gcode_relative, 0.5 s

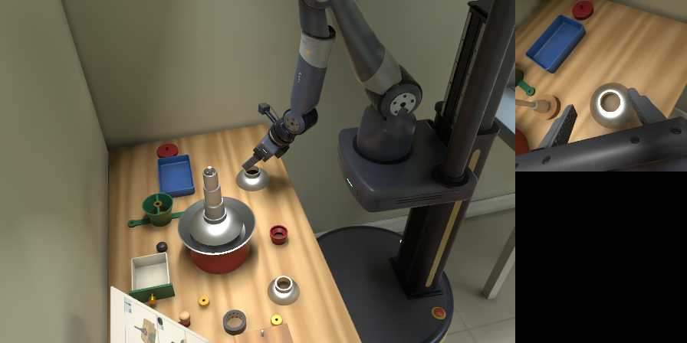R 408 -73 102, 49 -37 -79, -61 -80 -1, 78. Camera 533 939 942, -10 -74 -66, -99 15 -3

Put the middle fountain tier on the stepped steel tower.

G91 G1 X1.6 Y-8.0 Z-21.2 A0.1 B0.0 C-1.4 S78.4
